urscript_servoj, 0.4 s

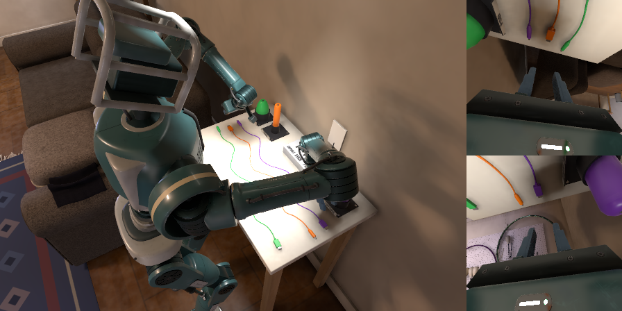R joints 100 22 -127 90 -96 92 -22, 477 -242 122, 0 -62 -79, 100 0 0, 34. L joints 103 39 -130 108 -104 92 -19, 417 321 121, -1 62 -79, -100 -2 -1, 34. Torso joints 434. Base. Camera -36 -588 995, 30 59 -75, 88 -47 -2
servoj([1.7395, 0.3761, -2.2210, 1.5755, -1.6776, 1.5986, -0.3925]) # right
rq_move(177) # right
servoj([1.7907, 0.6779, -2.2763, 1.8863, -1.8226, 1.6070, -0.3266]) # left
rq_move(175) # left
set_torso([0.434])
set_base([0.000, 0.000, 0.0000])

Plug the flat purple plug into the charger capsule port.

servoj([1.6412, 0.2639, -2.2766, 1.4607, -1.7189, 1.6313, -0.3508]) # right
servoj([1.6822, 0.5565, -2.3165, 1.7873, -1.8642, 1.6413, -0.2535]) # left
